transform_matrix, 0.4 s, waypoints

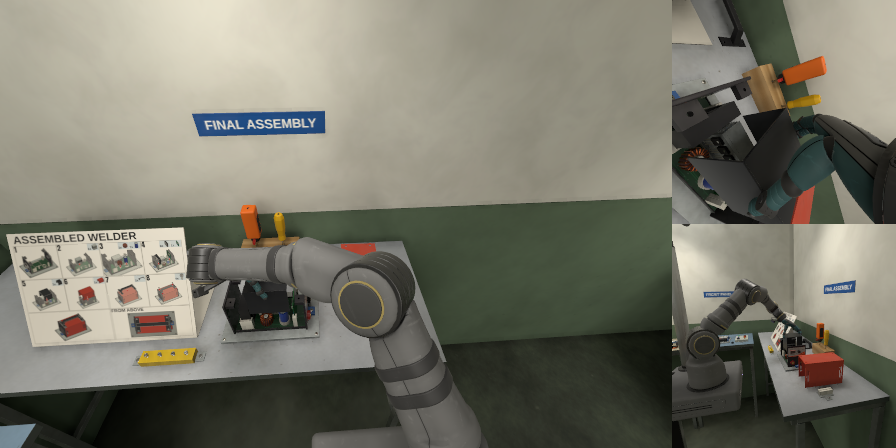R 480 297 168, 1 -41 -91, 100 2 0, 81, tips 13 -13 101, 18 93 101, 4 90 105. Base. Camera 25 154 715, 77 -5 -64, -7 -100 0
matrix: -0.024 1.000 0.007 0.480 0.912 0.025 -0.410 0.297 -0.410 -0.003 -0.912 0.168; gripper: 0.081; thumb: 0.013 -0.013 0.101; index: 0.018 0.093 0.101; middle: 0.004 0.090 0.105
base: 0.000 0.000 0.000

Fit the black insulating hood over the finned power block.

matrix: -0.020 1.000 0.005 0.480 0.911 0.020 -0.411 0.297 -0.411 -0.004 -0.912 0.143; gripper: 0.077; thumb: 0.011 -0.007 0.103; index: 0.018 0.087 0.103; middle: 0.003 0.080 0.106
